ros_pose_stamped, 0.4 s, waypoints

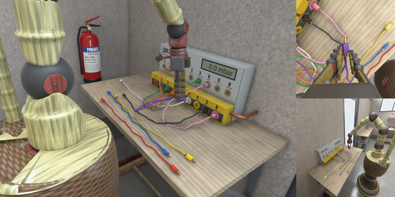R 516 -113 165, 6 -12 -99, -90 -44 0, 16. Base. Camera -174 -527 527, 68 59 -43, 66 -75 4
pose: {position: {x: 0.5160, y: -0.1129, z: 0.1646}, orientation: {x: 0.848, y: -0.526, z: 0.055, w: 0.036}}
gripper: {position: 0.0162}
base: {forward: 0.0000, left: 0.0000, turn_left: 0.000}

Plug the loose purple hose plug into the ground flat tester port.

pose: {position: {x: 0.6248, y: -0.1354, z: 0.1999}, orientation: {x: 0.942, y: -0.328, z: 0.061, w: 0.022}}
gripper: {position: 0.0005}
base: {forward: 0.0001, left: -0.0001, turn_left: 0.000}
